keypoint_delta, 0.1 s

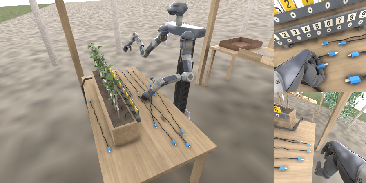R -159 632 1951, 1 95 -30, -100 -1 -5, 16, tips 17 25 107, 17 69 108, 6 43 74, -10 40 66, -21 39 60. L 38 850 1178, -20 92 34, 84 -1 54, 3, tips 17 -32 106, 19 -58 107, 6 -44 72, -10 -40 64, -21 -39 58. Base. Camera 854, -3 55 84, 100 5 0

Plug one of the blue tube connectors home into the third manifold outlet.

R500500500505500501496500500t500499501m500500500r500500500l500500500 L503486501489498498499498499t501495498i501505498m500500497r500500497l501500498 B500500500
